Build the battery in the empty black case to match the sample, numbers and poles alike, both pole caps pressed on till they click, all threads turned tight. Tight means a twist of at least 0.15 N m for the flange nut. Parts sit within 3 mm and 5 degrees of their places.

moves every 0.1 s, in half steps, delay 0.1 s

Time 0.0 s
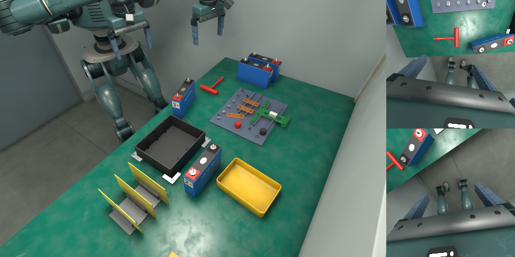C547 R444596436500600500420500440110e375552410 L511598462501600500420501441110e520555536

hold
B502499501
B507495503
B515489506
B523483510
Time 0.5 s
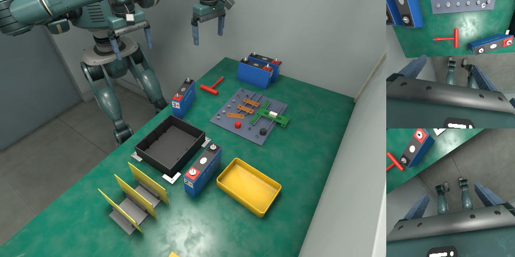C547 R445596435500600500420500440110e375552408 L512598460501600500420500440110e520555535

B529479513
B535475515
B540472517
B544469519
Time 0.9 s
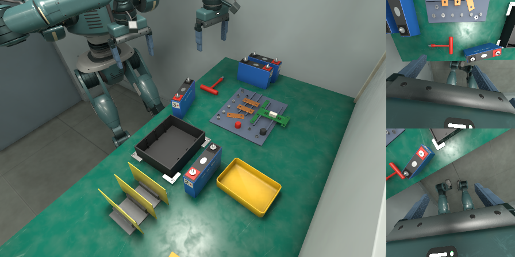C547 R449596420500600500423500437110e380552393 L515598448501600500423500437110e520555524

B547467520
B549466521
B548466521
B548466521
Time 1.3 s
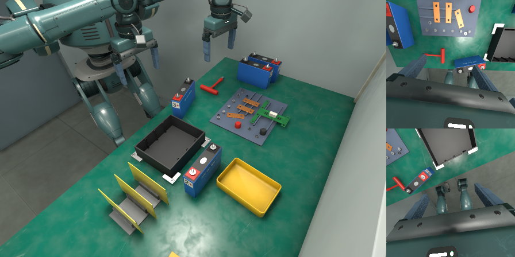C547 R457596398500600500427500432110e389552367 L520598430501600500427501432110e521555507

B547467520
B544469519
B540471518
B535475516
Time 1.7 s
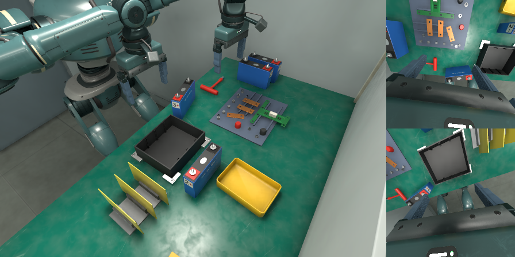C547 R465596377500600500431500428110e400552342 L527598413501600500431501428110e523555490

B530479513
B523484510
B516488507
B509493504
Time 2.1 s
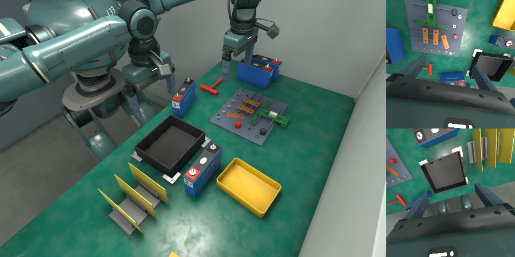C547 R471596365500600500434500425110e408553325 L532598403501600500434501425110e524555479

hold
hold
hold
hold
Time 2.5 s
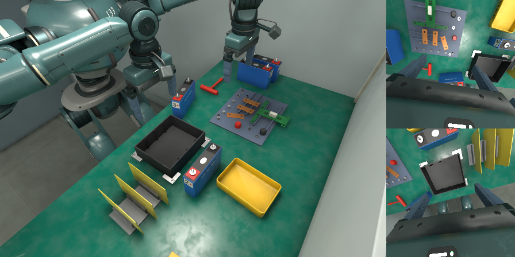C547 R472596364500600500434500425110e410553323 L532598403501600500434500425110e525555477

hold
R494510480500500500460 L509486515
R487522459500498500460 L521472534
R479540440500498500460 L528460546
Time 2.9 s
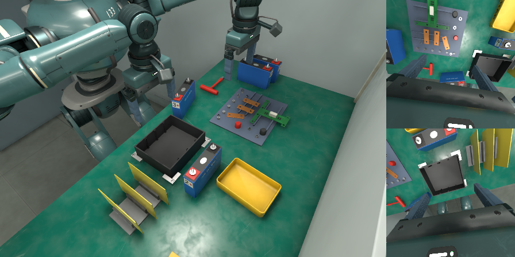C547 R471597362500600500434500425107e408553322 L533597404501600500434501425110e525555478

R476558428500496500460 L530458552500500502500
R475568422500494500460 L526464542
R475572422500494500460 L518476529
R476572426500496500460 L509488513
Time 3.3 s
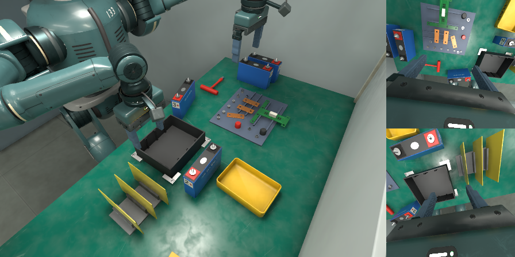C547 R467608347500600500437500422071e398561316 L539589414500600500434500425110e524554485

R480564435500498500468
R486552455498498500500 L502500502
R490538473
R495520486
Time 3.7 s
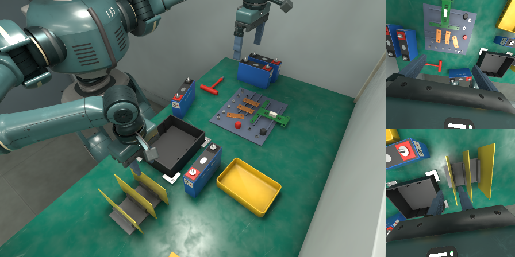C547 R463623332500600500439500421031e390568313 L540587416500600500434500425110e523553486

R500506496
hold
hold
hold
hold
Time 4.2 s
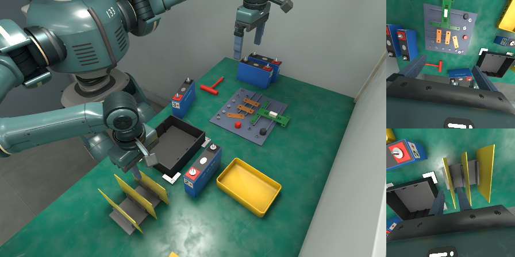C547 R462625331500600500439500421030e389570313 L540587416500600500434500425110e523553486

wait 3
R500516502
R500534502
R500540500e500510500
R500536500
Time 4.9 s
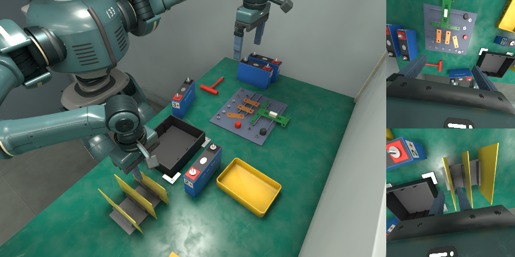C547 R462628332500600500439500421030e389571313 L540587416500600500434500425110e523553486

R500522500
hold
hold
R498502500500500500469
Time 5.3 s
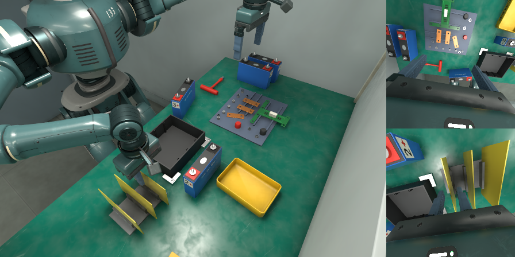C547 R462634332500600500439500421030e390573313 L540587416500600500434500425110e523554486

hold
R500500500
hold
hold
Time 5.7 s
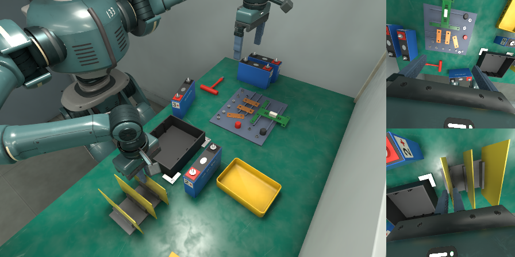C547 R462634332500600500439500421008e389573313 L540587416500600500434500425110e523554486

hold
hold
R502500502502500500500
hold
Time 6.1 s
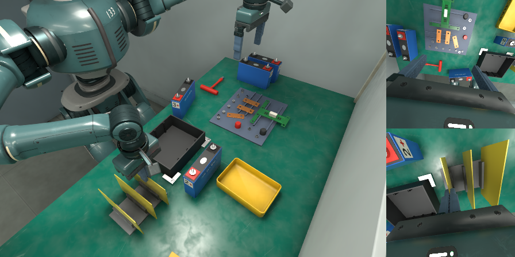C547 R462634331500600500439500421001e390573313 L540587416500600500434500425110e523554486

hold
R500474502
R502446504
R512432521
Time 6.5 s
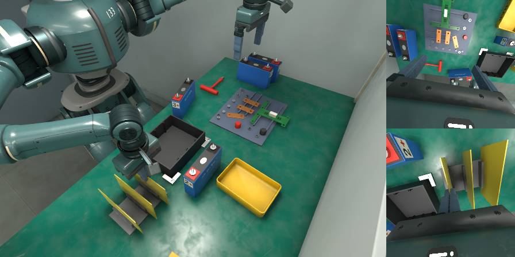C547 R462632331500600500439500421001e390572313 L540587416500600500434500425110e523554486

R522432548
R535446579 L500500500
R545464605
R550478616500498500500e587480535
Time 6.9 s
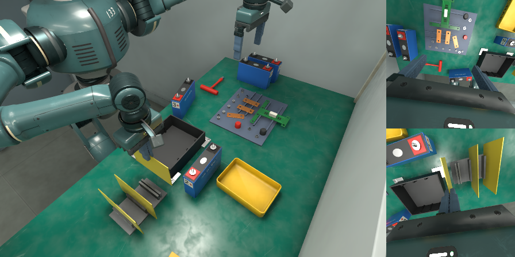C547 R466618342500600500439500421001e396566315 L540587416500600500434500425110e523554486

R550486616e586482541
R548494614500498500500e586488549
R545500607502498500500
R533508580 L500500500
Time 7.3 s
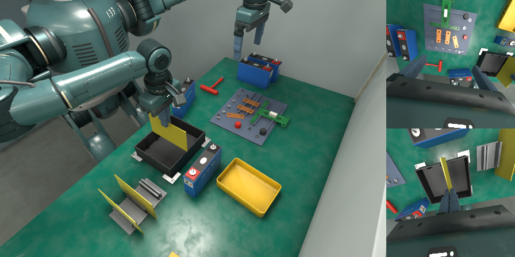C547 R477615368499600500440499420001e416562324 L540587416500600500434500425110e523554486

R520514552
R510510525
R505504508
hold
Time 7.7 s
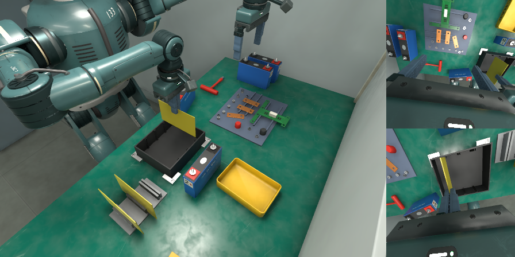C547 R482617380500600500440500420001e425563331 L540587416500600500434500425110e523554486

hold
R498508500
R498518500498498498500
hold
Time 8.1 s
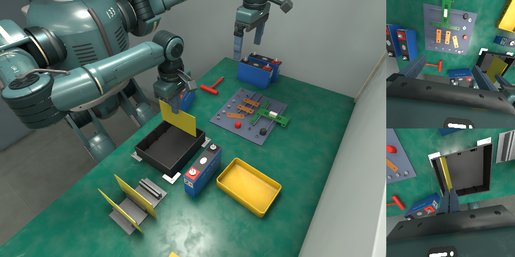C547 R482617380500600501440500420001e425564331 L540587416500600500434500425110e523554486

hold
R500500500
hold
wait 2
R500504500500502500500
